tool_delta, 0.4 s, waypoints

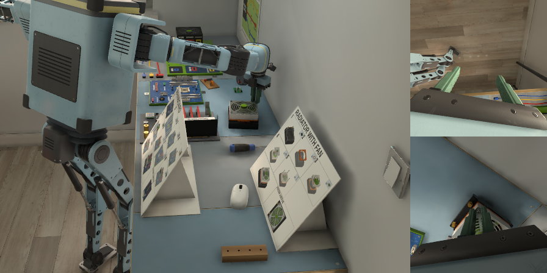R 241 945 1842, 0 100 0, 76 0 -66, 14. L -624 758 2076, -1 100 1, 20 -1 98, 82. Base. Camera 1021, 1 53 85, 100 -2 0

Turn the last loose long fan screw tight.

R500500500500500481500 L500500499499499500501 B500500500
